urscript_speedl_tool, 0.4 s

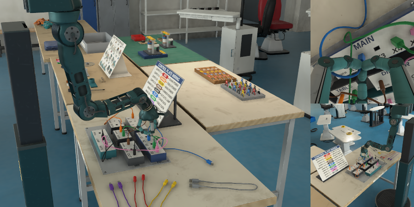R -31 847 1676, 0 100 1, -64 0 -77, 1, tips 0 -9 137, 6 3 135, -9 5 136. Base. Camera 1744, 0 37 93, 100 0 0

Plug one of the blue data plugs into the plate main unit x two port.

speedl(in_tool([0.001, -0.011, -0.034, 0.06, 0.01, 0.00]), a=5)
rq_move(255)
set_thumb([0.000, -0.018, 0.010])
set_index([0.018, 0.008, 0.017])
set_middle([-0.018, 0.010, 0.017])
set_base([0.000, 0.000, 0.000])
